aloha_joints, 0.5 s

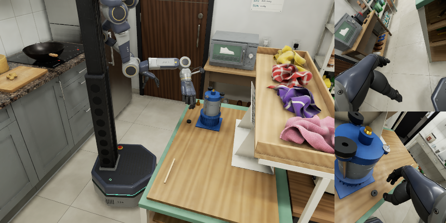R joints -31 15 20 73 -42 -86 88, 468 -222 942, 0 0 -100, 26 -97 0, 33, tips 16 22 125, 24 71 126, 6 70 125, -10 41 66, -22 39 60. L joints 2 -39 12 80 35 -5 -26, 191 289 797, 0 0 -100, -96 -29 0, 96, tips 15 12 123, 21 -106 124, 4 -106 125, -13 -107 122, -28 -104 102. Torso joints 815. Base. Camera 370 -1440 1655, -2 85 -53, 100 4 2
[0.030, -0.685, 0.217, 1.389, 0.614, -0.088, -0.449, 1.00, 0.015, 0.012, 0.123, 0.021, -0.106, 0.124, 0.004, -0.106, 0.125, -0.013, -0.107, 0.122, -0.028, -0.104, 0.102, -0.536, 0.266, 0.353, 1.281, -0.739, -1.501, 1.542, 0.35, 0.016, 0.022, 0.125, 0.024, 0.071, 0.126, 0.006, 0.070, 0.125, -0.010, 0.041, 0.066, -0.022, 0.039, 0.060, 0.815, 0.000, 0.000, 0.000]

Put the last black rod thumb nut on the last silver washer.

[0.029, -0.685, 0.217, 1.388, 0.614, -0.087, -0.449, 1.00, 0.015, 0.012, 0.123, 0.021, -0.106, 0.124, 0.004, -0.106, 0.125, -0.013, -0.107, 0.122, -0.028, -0.104, 0.102, -0.495, 0.303, 0.346, 0.952, -0.789, -1.276, 1.731, 0.34, 0.016, 0.023, 0.125, 0.024, 0.070, 0.126, 0.006, 0.070, 0.125, -0.010, 0.041, 0.065, -0.021, 0.039, 0.059, 0.815, 0.000, 0.000, 0.000]
